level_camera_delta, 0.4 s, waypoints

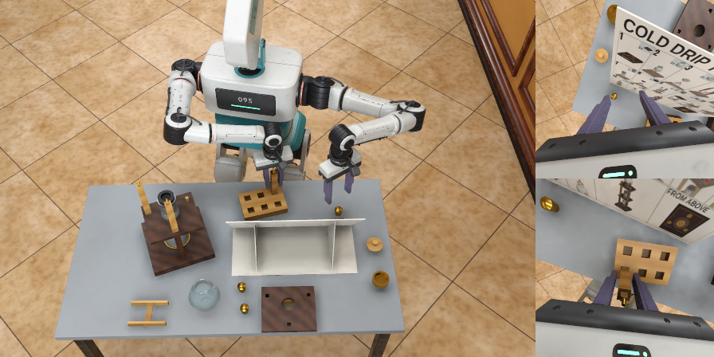R -12 1572 1209, 1 100 0, -97 1 -25, 36. L 196 1437 1059, 3 100 -4, -84 0 -54, 67. Base. Camera 1655, -2 79 62, 100 2 0

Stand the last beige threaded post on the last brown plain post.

R500503500500500500464 B500500500
